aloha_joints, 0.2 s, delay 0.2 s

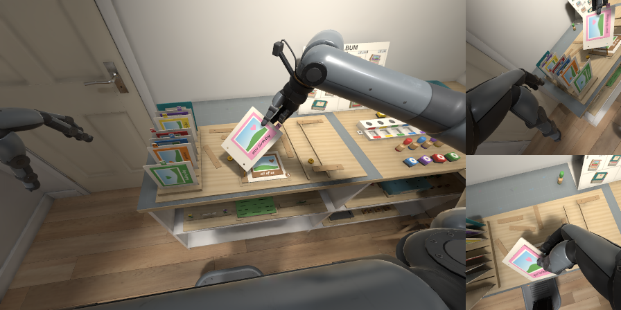R joints 50 78 -38 124 91 -82 107, 516 -166 218, -24 64 -73, 61 -48 -63, 0, tips 17 40 123, 24 56 124, 6 55 124, -13 42 57. L joints 67 146 -64 136 -48 46 164, 373 294 307, 0 0 -100, -94 34 0, 96, tips 17 13 122, 29 -106 123, 6 -107 125, -18 -107 121. Torso joints 676. Base. Head -8 52. Camera 125 -10 574, 61 -9 -79, -14 -99 0
[1.167, 2.544, -1.121, 2.380, -0.844, 0.802, 2.857, 1.00, 0.017, 0.013, 0.122, 0.029, -0.106, 0.123, 0.006, -0.107, 0.125, -0.018, -0.107, 0.121, 0.864, 1.353, -0.664, 2.160, 1.594, -1.438, 1.863, 0.00, 0.017, 0.040, 0.123, 0.024, 0.056, 0.124, 0.006, 0.055, 0.124, -0.013, 0.042, 0.057, 0.676, 0.000, 0.000, 0.000, -0.139, 0.906]

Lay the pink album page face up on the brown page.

[1.167, 2.544, -1.120, 2.380, -0.844, 0.802, 2.857, 1.00, 0.017, 0.013, 0.122, 0.029, -0.106, 0.123, 0.006, -0.107, 0.125, -0.018, -0.107, 0.121, 0.705, 1.441, -0.597, 2.071, 1.782, -1.341, 1.891, 0.00, 0.022, 0.065, 0.112, 0.023, 0.043, 0.119, 0.006, 0.042, 0.117, -0.013, 0.043, 0.056, 0.676, 0.000, 0.000, 0.000, -0.139, 0.906]
